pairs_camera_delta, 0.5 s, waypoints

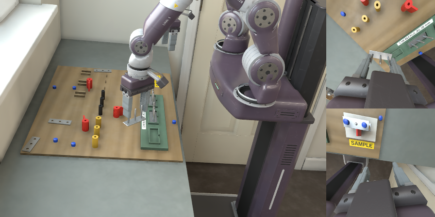R 22 -280 1652, -11 85 51, -38 -51 77, 68. L -86 4 1174, -11 85 52, 72 -29 63, 57. Base. Camera 759, 11 -85 -52

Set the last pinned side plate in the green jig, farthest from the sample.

R: position x=+0 y=+0 z=+0 | L: position x=+58 y=+4 z=+35 rotation rx=+4.7 ry=-36.1 rz=-22.7 grip=-10 | base forward=+0 left=+0 turn_left=+0.0
